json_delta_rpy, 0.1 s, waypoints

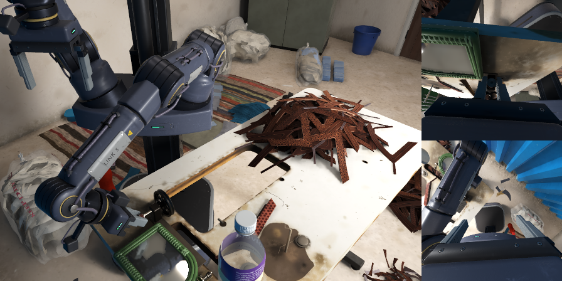R 445 -71 1117, 0 0 -100, 0 -100 0, 110. L 527 70 803, -45 46 -77, -71 -71 0, 20. Camera 1035 261 1422, -80 -3 -60, -4 100 0

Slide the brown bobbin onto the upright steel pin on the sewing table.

{"right": {"position": {"x": 0.1, "y": 0.2, "z": -0.5}}, "left": {"position": {"x": 5.6, "y": -9.8, "z": 0.0}, "rotation": {"roll": 0.0, "pitch": -0.1, "yaw": -0.1}, "grip": 0.09}}
